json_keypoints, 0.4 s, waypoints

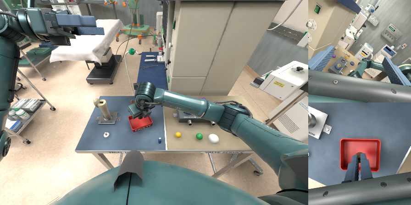R 477 2 76, 31 15 -94, 47 -88 2, 7. L 501 89 448, 6 -100 -7, -92 -9 39, 110. Base. Head -9 46. Camera 109 -12 537, 69 -10 -72, -15 -99 0
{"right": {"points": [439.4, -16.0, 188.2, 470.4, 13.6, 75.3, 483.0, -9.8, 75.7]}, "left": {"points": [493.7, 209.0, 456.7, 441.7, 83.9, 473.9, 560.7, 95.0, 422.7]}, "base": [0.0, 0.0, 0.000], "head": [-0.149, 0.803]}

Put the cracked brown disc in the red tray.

{"right": {"points": [439.2, -17.3, 174.6, 470.4, 12.0, 61.8, 482.0, -9.5, 62.1]}, "left": {"points": [493.7, 209.3, 456.6, 441.7, 84.3, 473.8, 560.7, 95.3, 422.7]}, "base": [-0.1, 0.1, 0.000]}
